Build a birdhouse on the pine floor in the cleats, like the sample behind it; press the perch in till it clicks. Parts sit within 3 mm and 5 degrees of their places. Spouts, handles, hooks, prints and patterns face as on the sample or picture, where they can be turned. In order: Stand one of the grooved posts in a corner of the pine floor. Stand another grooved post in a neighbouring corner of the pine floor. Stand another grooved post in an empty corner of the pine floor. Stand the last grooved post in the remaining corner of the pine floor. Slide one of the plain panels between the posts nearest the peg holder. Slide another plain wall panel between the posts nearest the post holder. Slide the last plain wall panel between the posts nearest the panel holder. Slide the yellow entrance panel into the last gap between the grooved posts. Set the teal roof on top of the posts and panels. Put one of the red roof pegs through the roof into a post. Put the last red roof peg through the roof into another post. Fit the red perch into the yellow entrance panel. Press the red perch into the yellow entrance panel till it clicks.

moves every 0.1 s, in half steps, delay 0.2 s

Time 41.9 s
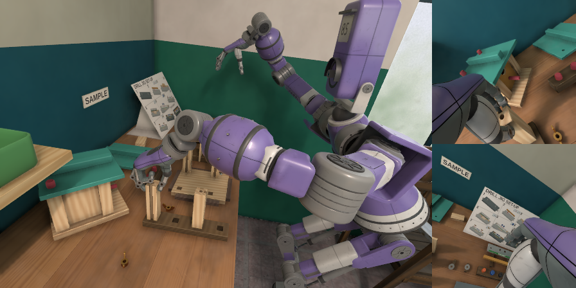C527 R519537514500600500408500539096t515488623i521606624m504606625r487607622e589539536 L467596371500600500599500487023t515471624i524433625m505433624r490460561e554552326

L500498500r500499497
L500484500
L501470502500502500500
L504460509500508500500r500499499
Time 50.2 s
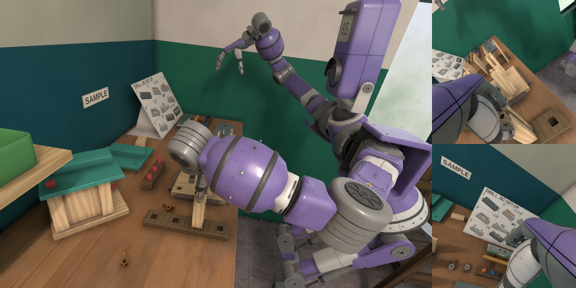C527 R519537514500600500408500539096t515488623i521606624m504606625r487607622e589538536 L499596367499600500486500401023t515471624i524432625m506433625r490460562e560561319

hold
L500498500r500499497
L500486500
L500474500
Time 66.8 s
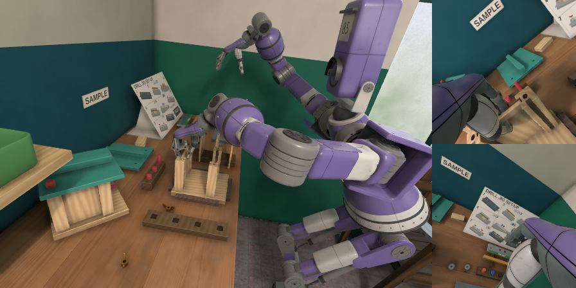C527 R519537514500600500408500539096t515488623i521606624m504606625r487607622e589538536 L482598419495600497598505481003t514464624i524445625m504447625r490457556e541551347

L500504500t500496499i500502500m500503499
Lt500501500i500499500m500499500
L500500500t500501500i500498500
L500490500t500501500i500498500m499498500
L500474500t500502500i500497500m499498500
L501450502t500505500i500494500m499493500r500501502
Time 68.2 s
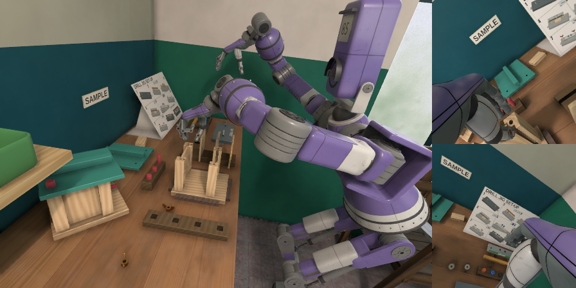C527 R519537514500600500408500539096t515488623i521606624m504606625r487607622e589538536 L488587438495600498598505483022t515472625i524435626m506435626r490460566e538544362

L529512594504496500500
L528512592
L525512585
L521510563503498501500e505500556
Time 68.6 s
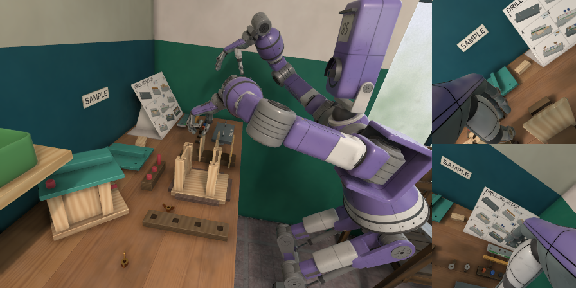C527 R519537514500600500408500539096t515488623i521606624m504606625r487607622e589538536 L494590458495600500599505486022t515472625i524435626m506435626r490460566e537545380

L514506540
L506502519
hold
L500500500
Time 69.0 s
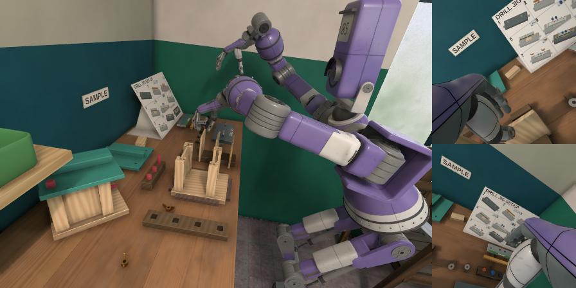C527 R519537514500600500408500539096t515488623i521606624m504606625r487607622e589539536 L497591467494600501599506487022t515472625i524435626m506435626r490460566e538545389

hold
L500500500
L500508500
L501520502
L501534502
L501540502t500496500i500504500m500503500
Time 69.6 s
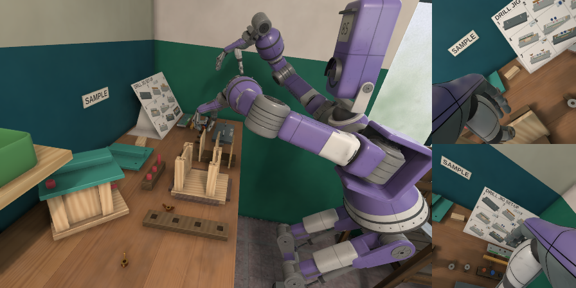C527 R519537514500600500408500539096t515488623i521606624m504606625r487607622e589539536 L497593468494600501599506487022t515472625i524435626m506435626r490460566e537546389

L500538500t500494500i500506500m500505500
L500526500t500494500i500506500m500505500
L500514500t500494500i500506500m501506500
Lt500495500i500506500m501506500
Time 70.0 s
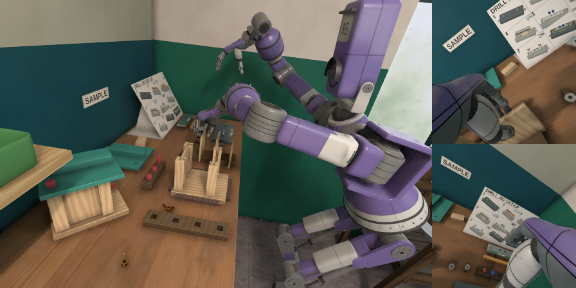C527 R519537514500600500408500539096t515488623i521606624m504606625r487607622e589539536 L497600468494600501599506487013t515467625i524440626m506439626r490460566e536550389

Lt500495500i500506500m500506500
Lt500498500m500506500
Lt500495498i499503498m500502498
Lt501487495i498506497m500504497r500500498
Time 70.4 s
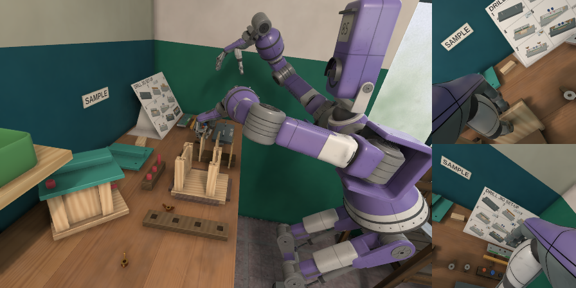C527 R519537514500600500408500539096t515488623i521606624m504606625r487607622e589539536 L497601468494600501599506487005t515464625i524444626m507444626r490460566e536551389

Lt502480493i498508497m499506496r500500497
Lt502481493i498509497m499508496
L500498500r500500497
L500484500r500500497
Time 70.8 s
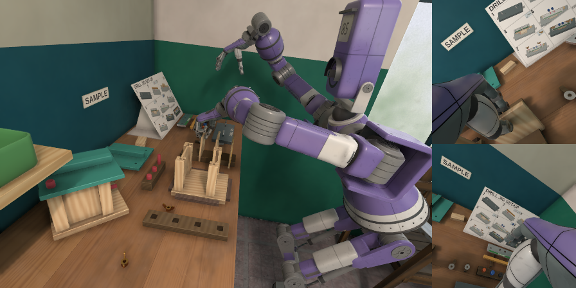C527 R519537514500600500408500539096t515488623i521606624m504606625r487607622e589539536 L497601468494600501599506487003t515463624i524445626m507444625r490460564e536551389

L499466498
L498446494500508500500r500500497e505466491
L497432488498516501500
L496426480498528501500
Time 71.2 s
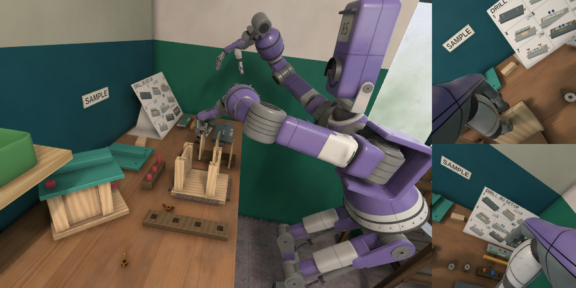C527 R519537514500600500408500539096t515488623i521606624m504606625r487607622e589539536 L497597468494600501599506486003t515463624i524445626m507444625r490460561e537547388

L497428475498536501500i498510496r500499498
L495430472500538500500
L497434471500538500500
L497438471498540501500r500499498
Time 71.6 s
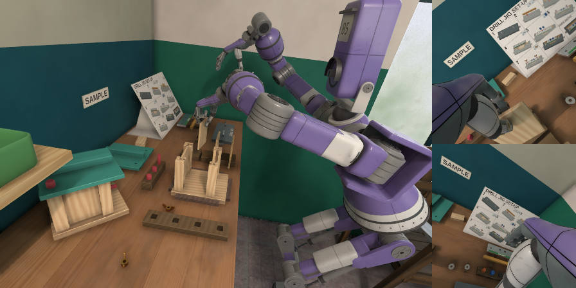C527 R519537514500600500408500539096t515488623i521606624m504606625r487607622e589539536 L496581463494600501594506466003t515463624i524445626m507444625r490459558e538542379

L496440469498540501500
L497450460498538501500e506492455
L499460453498540501500e506498450
L499474444498540501500e506508444
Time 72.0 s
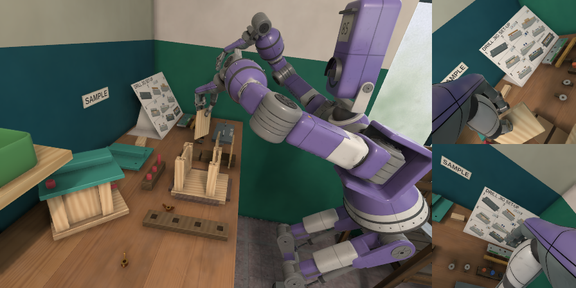C527 R519537514500600500408500539096t515488623i521606624m504606625r487607622e589538536 L496569457494600502580506441003t515463624i524445626m507444625r490458556e538540370

L497484439500540500500
L499494434500538500500
L501502426499540503500
L501504426499540503500
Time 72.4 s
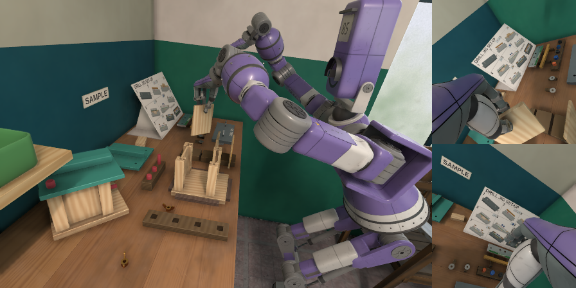C527 R519537514500600500408500539096t515488623i521606624m504606625r487607622e589538536 L495564443494600503557506418003t515463624i524445626m507444625r490458556e539543358

L499504427498540501500
L499502427498538501500
L501502426499538503500e512520461
L502504424499540503500e512516465
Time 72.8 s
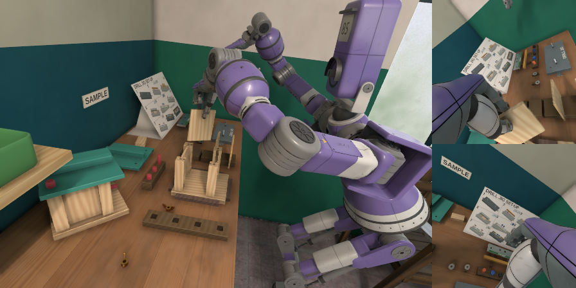C527 R519537514500600500408500539096t515488623i521606624m504606625r487607622e589538536 L495564430493600505535507407003t515463624i524445626m507444625r490458556e541550347

L501504426498540501500e511512474
L500504429498540501500
L500502429498540501500
L501502442498530501500
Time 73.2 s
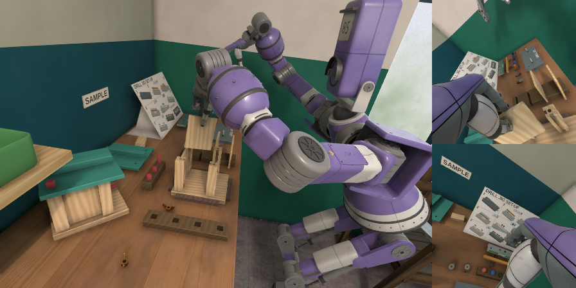C527 R519537514500600500408500539096t515488623i521606624m504606625r487607622e589539536 L496565414493600506507507400003t515463624i524445626m507444625r490458556e544553341

L501502459498522501500
L501500480498512501500
L500500494
L500500500500500500500
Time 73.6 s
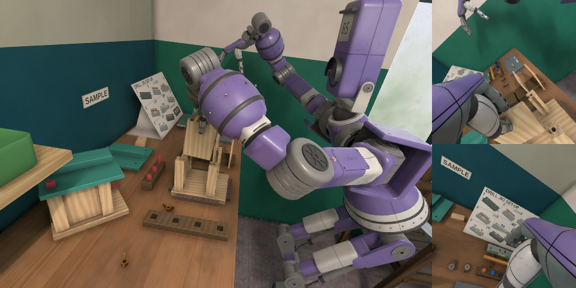C527 R519537514500600500408500539096t515488623i521606624m504606625r487607622e589538536 L496565404494600507487506401003t515463624i524445626m507444625r490458556e544554340

hold
hold
L501506502500496500500
L503512501500492500500
L502516499
